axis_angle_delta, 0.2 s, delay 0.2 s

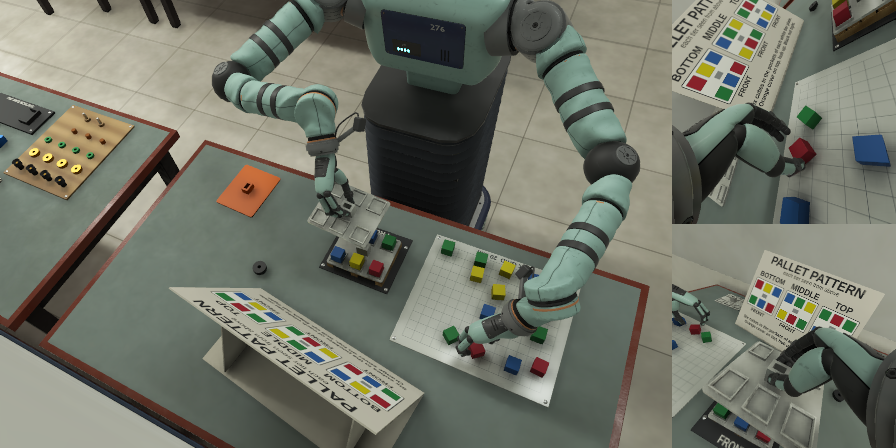R 518 -5 182, 1 50 -87, 100 -2 0, 13, tips 14 26 103, 16 52 105, 4 51 105. L 633 317 46, -1 0 -100, -64 77 1, 38, tips 12 -14 105, 18 -65 106, 3 -65 106. Base. Camera 1024 313 1008, -46 -32 -83, -43 89 -11

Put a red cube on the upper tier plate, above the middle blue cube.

right position: -0.1 2.6 -0.8; rotation: 0.65 -0.68 -0.34 0.4; gripper: 0.0; thumb: 0.2 2.1 -0.9; index: 0.1 -1.6 -0.7; middle: 0.0 -0.8 -0.3
left position: 0.0 0.0 0.0; thumb: 0.0 -0.1 0.0; index: 0.0 0.0 0.0; middle: 0.0 0.1 0.0
base: 0.0 0.0 0.0
